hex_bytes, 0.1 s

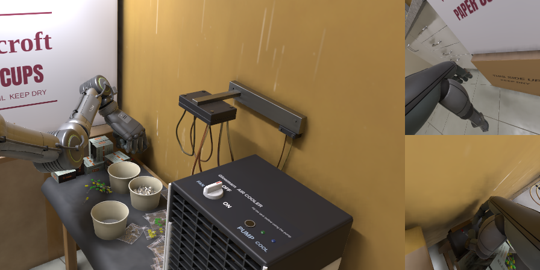R -170 769 1309, 1 100 7, 96 1 -30, 5, tips 21 39 128, 21 73 130, 8 52 89, -12 48 78, -25 46 71. L -1049 623 1097, 0 100 0, -13 0 -99, 114, tips 18 13 147, 25 -124 148, 5 -125 149, -15 -125 145, -33 -123 122. Camera 807, 4 46 89, 100 -9 0

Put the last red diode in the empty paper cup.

8237F88558187F3813F37800800800800800800800800800800800800800800800800800800800800800000800800800800800800800800800800800800800800800
